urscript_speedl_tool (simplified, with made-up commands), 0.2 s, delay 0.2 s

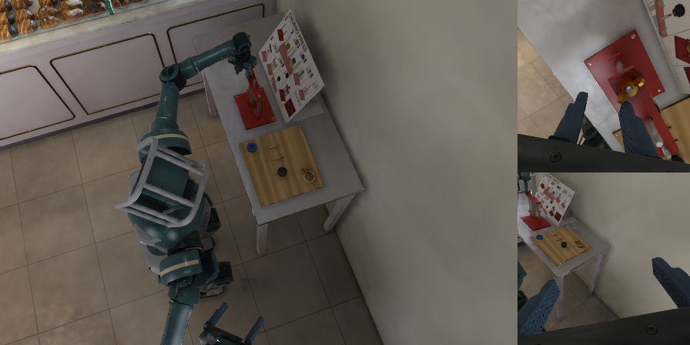R -37 1274 73, 51 40 76, 84 -43 -34, 110. L -55 1599 1079, -1 100 0, 90 1 -43, 38. Base. Camera 1819, 1 93 36, 100 -1 0

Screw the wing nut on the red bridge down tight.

right: speedl(in_tool([0.000, 0.000, 0.000, 0.00, 0.00, 0.00]), a=5)
right: rq_move(0)
left: speedl(in_tool([0.081, 0.025, 0.003, -0.02, 0.01, -0.55]), a=5)
left: rq_move(167)
set_base([0.000, 0.000, 0.00])
